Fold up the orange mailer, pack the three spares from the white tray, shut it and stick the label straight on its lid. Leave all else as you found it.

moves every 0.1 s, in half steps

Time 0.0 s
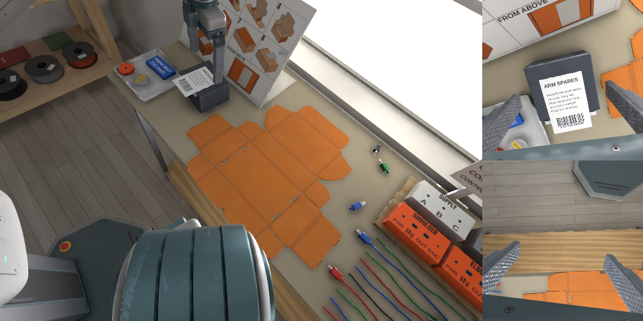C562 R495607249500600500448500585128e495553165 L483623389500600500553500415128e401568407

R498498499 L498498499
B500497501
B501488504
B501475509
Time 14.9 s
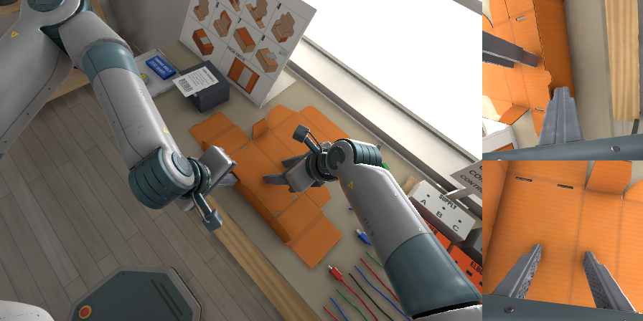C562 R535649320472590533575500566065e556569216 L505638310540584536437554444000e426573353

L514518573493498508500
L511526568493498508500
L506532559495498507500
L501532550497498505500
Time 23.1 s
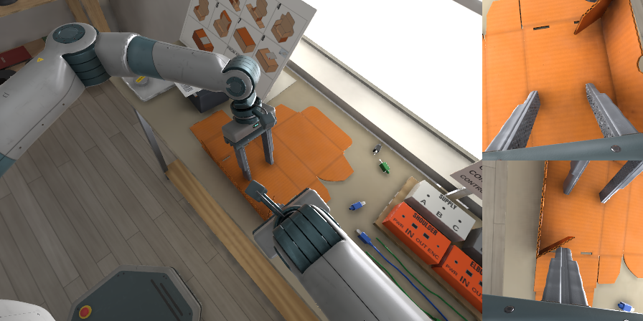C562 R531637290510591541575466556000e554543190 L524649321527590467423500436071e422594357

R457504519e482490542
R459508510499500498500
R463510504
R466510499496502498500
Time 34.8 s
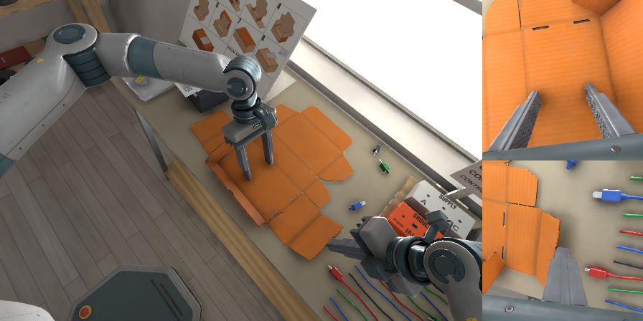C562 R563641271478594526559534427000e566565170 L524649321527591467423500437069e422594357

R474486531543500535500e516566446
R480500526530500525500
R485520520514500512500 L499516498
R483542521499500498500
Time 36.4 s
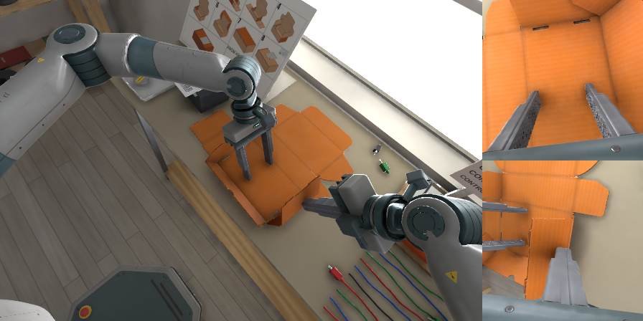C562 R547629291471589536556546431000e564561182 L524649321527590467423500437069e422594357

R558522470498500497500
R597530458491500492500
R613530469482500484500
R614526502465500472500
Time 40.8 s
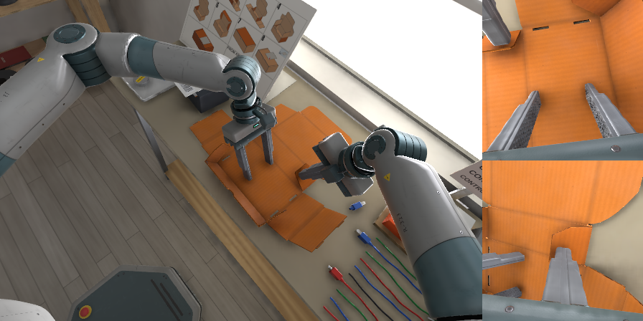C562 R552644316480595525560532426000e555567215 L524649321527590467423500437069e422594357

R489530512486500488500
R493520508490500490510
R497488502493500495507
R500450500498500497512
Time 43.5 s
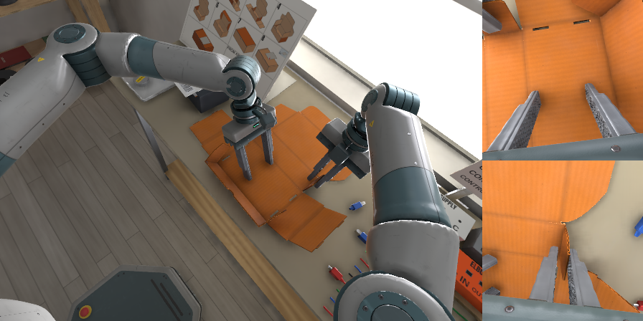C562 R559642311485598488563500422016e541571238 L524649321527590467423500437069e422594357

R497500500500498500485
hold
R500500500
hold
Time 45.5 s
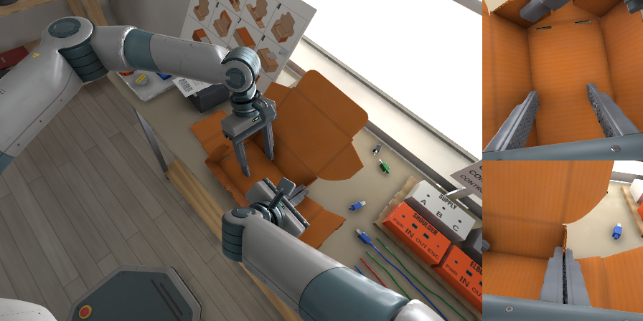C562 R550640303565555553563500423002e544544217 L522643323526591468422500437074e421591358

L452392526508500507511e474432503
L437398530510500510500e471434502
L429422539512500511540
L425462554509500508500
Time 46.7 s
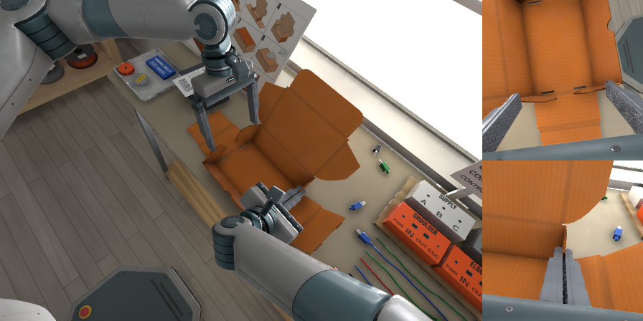C562 R549640303566551555564500423002e546549218 L504629335521594475423500437128e407581361

L492520493
L496520495
L498520497
L500518497
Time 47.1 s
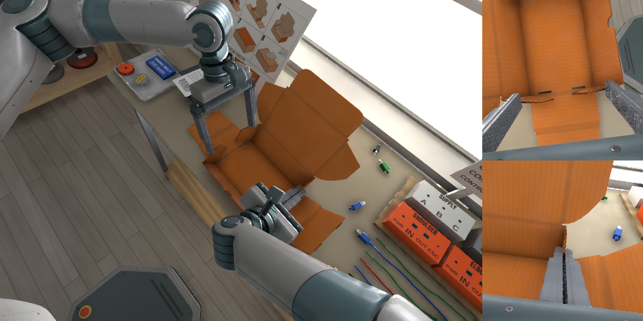C562 R549640303566551555564500423002e546549218 L504632335521594475423500436128e406582361

L499514498
R503502498500502500511
L499514498
hold
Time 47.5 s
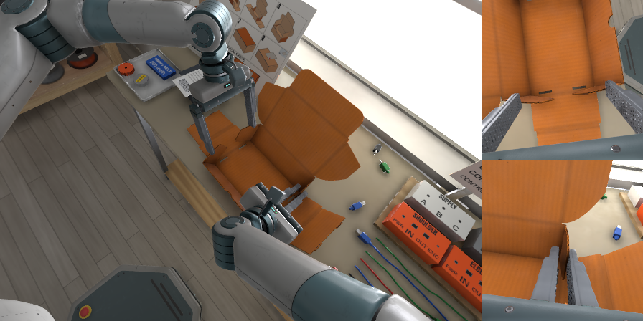C562 R549640303566551554563500423013e546549218 L504632335522594475423500436128e406583361

hold
R502498499500500500513
hold
R496496495 L498514494501500502500
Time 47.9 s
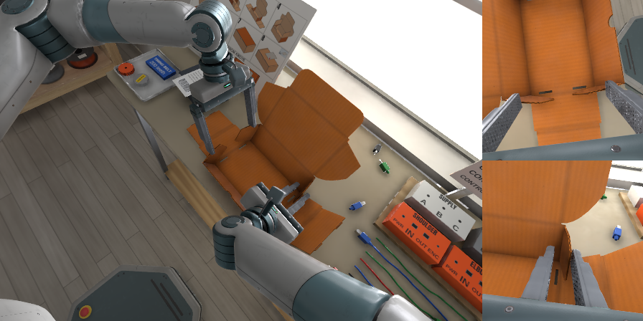C562 R549640303566551554563500423026e546549218 L504632335522594475423500436128e406583361

R478480479e513508484
R458458460498500504490e514492466 Le504500499
R454432445488496517500
R461412441478490533488
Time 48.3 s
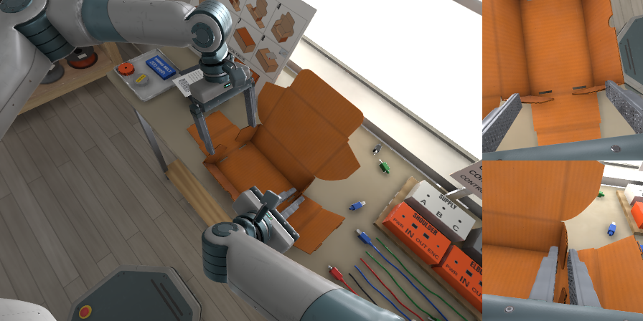C562 R543633297563557553564500423003e548547213 L504632335522594475423500436128e406582361

R480402442469484548500e519424337
R492400445468480559495e537466322 L499514496
R516418436481480566500e552512308
R541442424499484570500e560556296
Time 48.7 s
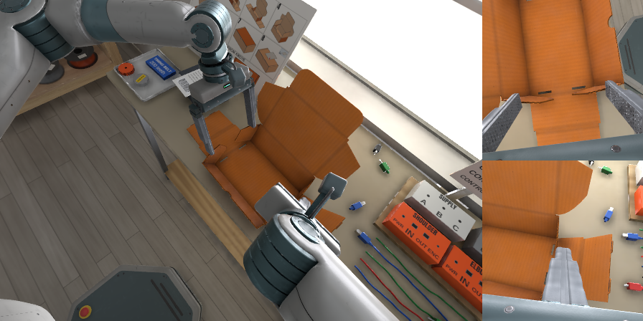C562 R543619287535581547570510429000e553539185 L504632335522594475423500436128e406582361

R566472407515492570500e560594286
R582490397524498568500e550622289
R581520403524502560500
R571552418523504551500
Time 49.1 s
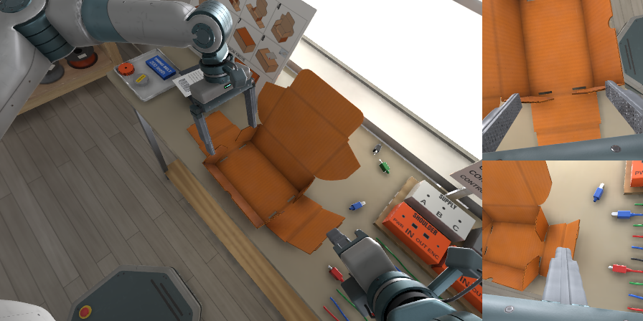C562 R556619270503582557561544434000e561556150 L504632335522594475423500436128e406582361

R541580452516504536500
R508598491
R477594526e517532528
R461584544e518514558
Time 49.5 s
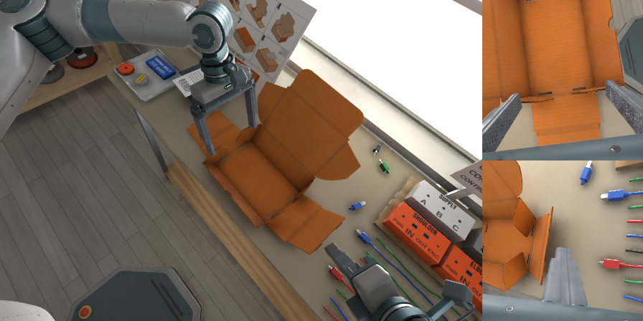C562 R558634269494579561554555436000e564571142 L504632335522594475423500436128e406582361

R463558540e512500554
R476532524500500500500e507502535
hold
hold
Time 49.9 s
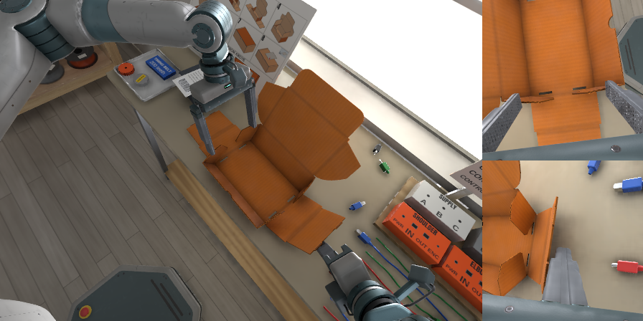C562 R554640273494579561554554435000e566571148 L504632335522594475423500436128e406582361

hold
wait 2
R497498502
hold
hold
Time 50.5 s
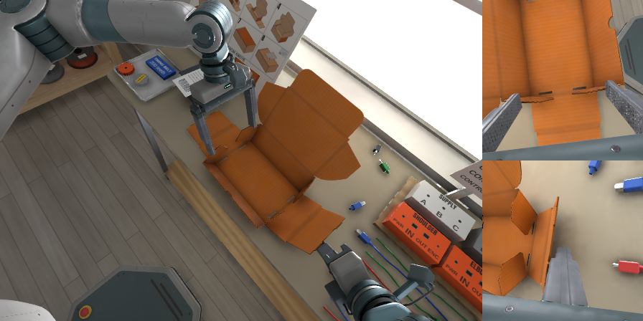C562 R554640273494579561554555436000e566571148 L504632335522594475423500436128e406582361

hold
L496514498501500502494
L499516498
L500516500500500503487
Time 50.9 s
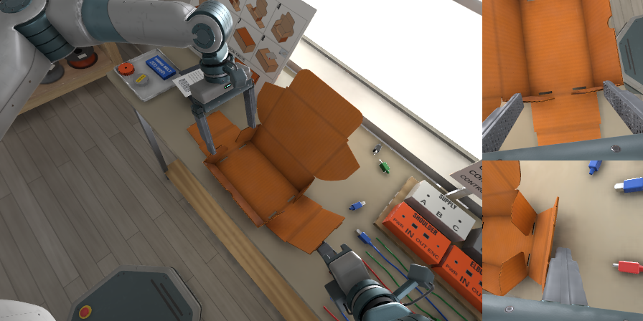C562 R554640273494579561554555436000e566571148 L504633335522594475423500436110e406582361

hold
R497496502 L500516500500500503486
R492486509497500500500 L500518497
R484470515495500497500 L500516497498502504486
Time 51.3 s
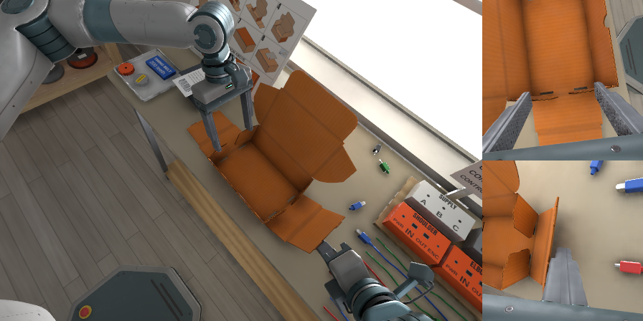C562 R553639274494579561554554435000e566570149 L505633335521594475423500436083e406582361

R479460522493500495500 L500518497
R477456526493500495500 L499518498498500504489
R476456527493500495500 L500520500498500504500
R476458527493500495515 L500518500498500504492
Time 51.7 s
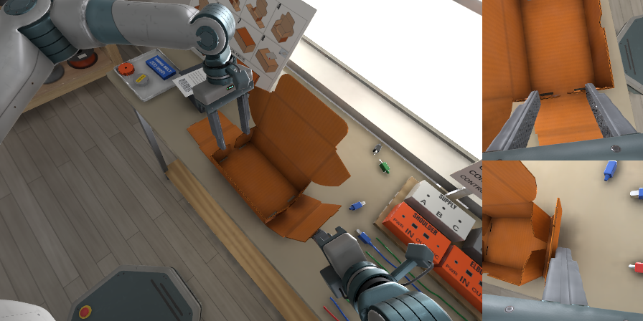C562 R549632278496581558555550433000e565564155 L505634335521594474423500436061e407583361

R474460531495500494500 L500520500
R470466536496500495526e491462553 L499518498500500503500
R467476539499500498500e493470552
R467488539501500502520e495480545
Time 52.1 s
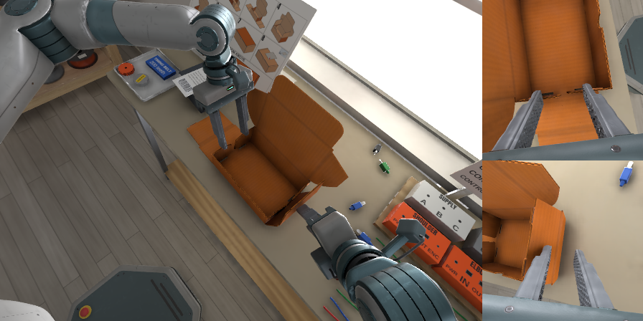C562 R545627284498583556556547432049e564558163 L505634335521594474423500436061e407583361

R467500536504500505500 L499518498
R472508532505498503500
R481508521
hold
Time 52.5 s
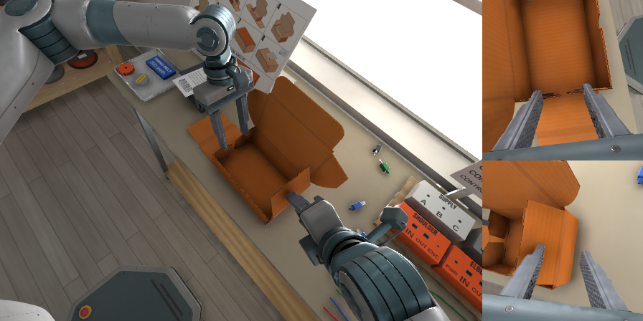C562 R541628289496581558556550433055e563557168 L505634335521594474423500436061e408583361

hold
hold
hold
R498500501
hold
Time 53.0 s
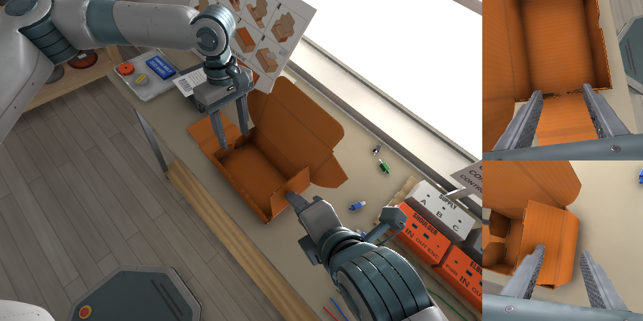C562 R540628289496581558556550434055e564557168 L505634335521594474423500436061e407583361

R498502501
hold
hold
hold
L500520500500500503495
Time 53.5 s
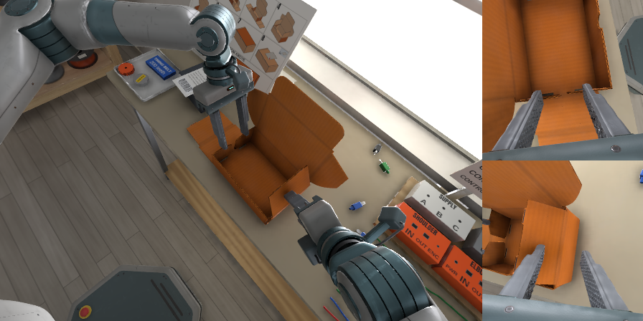C562 R540628289496581558556550434055e564558169 L505634335521594474423500436061e407583361

R498502504500500500505 L500522500501500502490
R490512513504500505500 L500520500503500500500
R482522522508502507500 L498518501503498498500
R475530530510502510500
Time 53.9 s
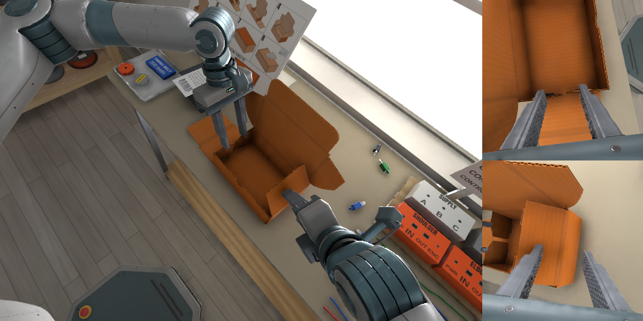C562 R539629290495580560555552435060e564559170 L506635335523594475423502436050e407584361

R474532531508502507484
R473530527503502498500
R477530519496506485483
R482530507494508477500e487474554
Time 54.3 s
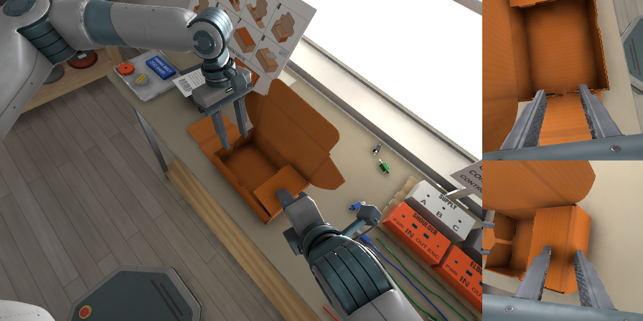C562 R536634295496578562554554435036e565561175 L506635335524594476424503436050e406584361

R488532497495510471490
R489534493497510474500
R494530492496510473500
R499532498475506456500e483502598
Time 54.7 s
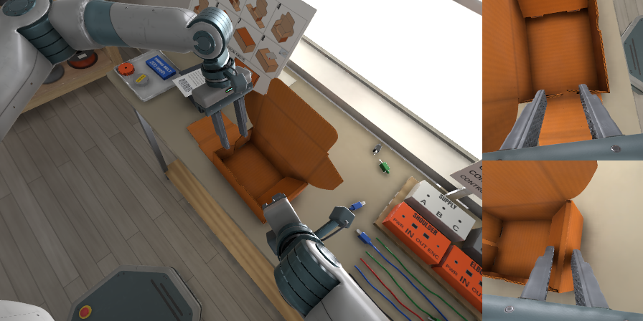C562 R534638294513579561557544431027e563557182 L506635335524594476424503436050e406584361

R505530503450504437500e465506658 L497518500
R506530511442502434500e456516676
R507536512457502455500e466528631
R508536507e483532572
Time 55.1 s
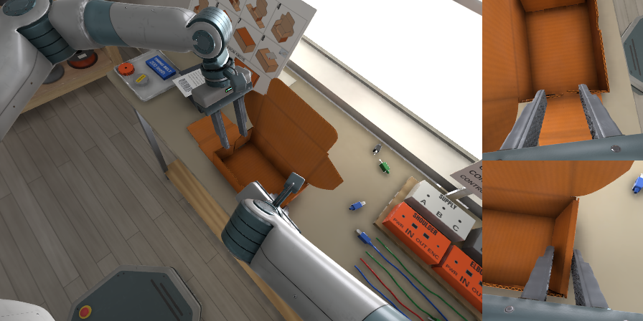C562 R535643295540583539564504424027e557559206 L506635335524594476424503436050e406584361

L499518498501500504500
R508514497499500498494
R509506493
R510504490499500498490
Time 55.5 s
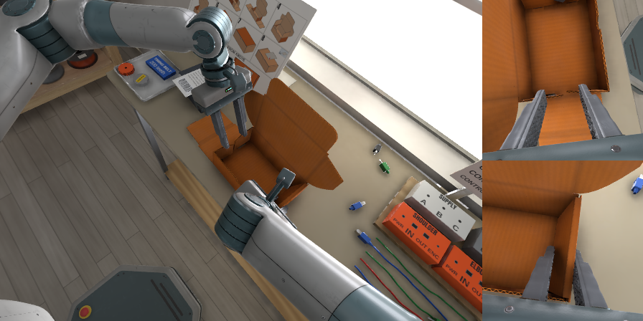C562 R535645296542583537564501423025e557561208 L505635335524594476424503436050e406584361

R511502488499500498490
R510504490498500497490 L500510497
R508504491496500498490 L499496498
R508504491496500498491 L499480496
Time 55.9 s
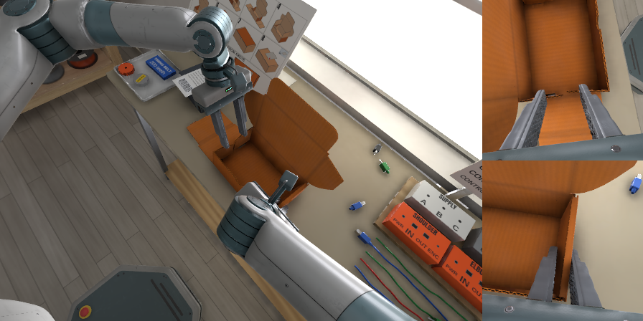C562 R536645295542583537564502423017e558561207 L505635336523594476424502436051e407584361

R510504490496500498492 L502464493
R508504488498500497494 L509456480496486501486
R509504485499500498495 L523462459486458498500e505480496
R510504484499500498495 L534474440474430500486e499488498
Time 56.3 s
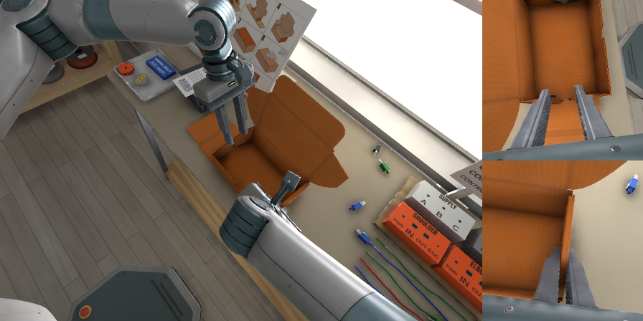C562 R537645294543583536564500423009e558561206 L507629333524594475429500430037e408581361

R512504483 L542482428466414499500e497494500
R513504482 L544486424462410500487e500498500
R513504482 L547486421456410499500e504500499
R515504480 L552488421453410505491e515498496
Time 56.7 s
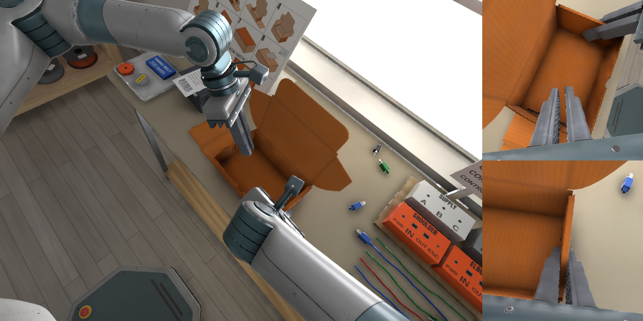C562 R539645291543583536564500423009e559561203 L514627321538588473472483406009e407579360

R515504480 L559488423447412511500e535496490
R516504482 L570492421445416521500e563490480
R516504482 L586494422444418532500
R515504483 L601498418449428538500
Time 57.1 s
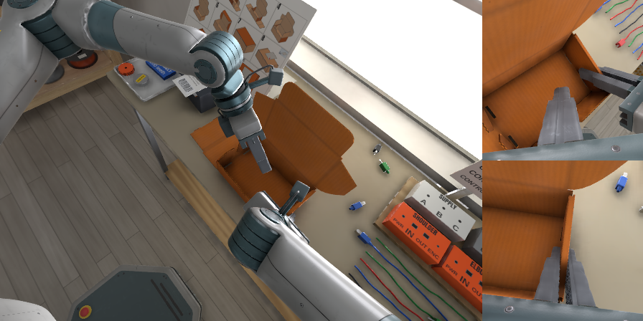C562 R541645289543583536564500423009e560561200 L526625308544583467522454414000e416577358

R515504483 L610504407457444536500
R513504484 L606514405471464528500e634500434
R512504486 L589528416482482516500e609508441
R508504488 L563532437e576514457
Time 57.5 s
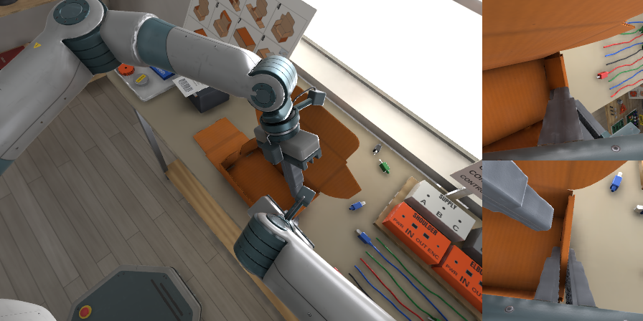C562 R543645287543583536564500423009e561562198 L543627294538584461552446434000e437576347

L532524467e541516478
hold
hold
L499498498
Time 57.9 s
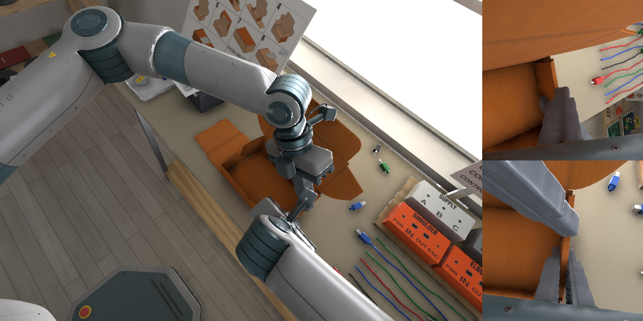C562 R544645286543583536564500423009e561562197 L548630289538584460553445435000e442577345

hold
hold
hold
R500504497500500500507 L497512502
L494524505
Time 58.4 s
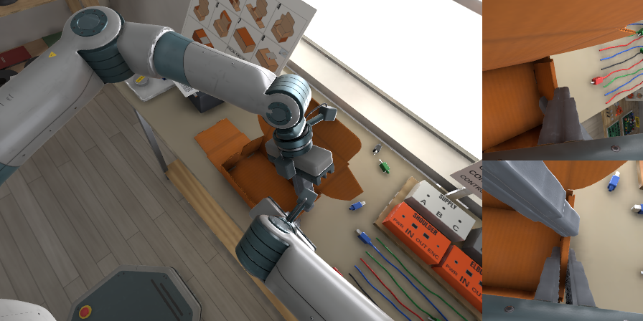C562 R544645286543583536564500423009e561562197 L548631289538584460553445435000e442577345

R500508497 L494532505
R500514497 L496530501
R500518497 L496532501
R502522496500500500507 L497536500
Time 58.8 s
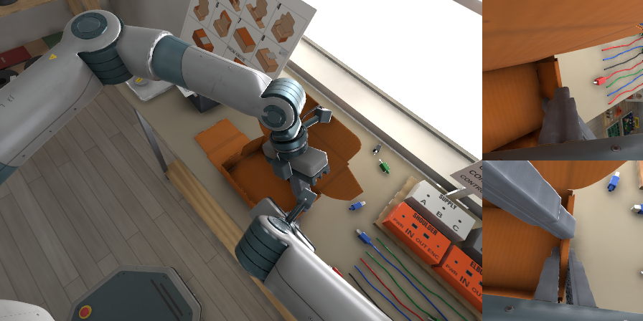C562 R544645286544583536564500423010e561562197 L547633290539583459552444436000e441580346

hold
hold
hold
R503510498
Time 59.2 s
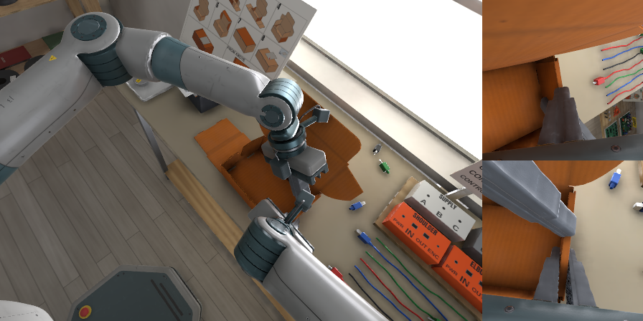C562 R543647286544583536564500423010e562563197 L547633290540582459552443436000e441581346

hold
hold
hold
hold
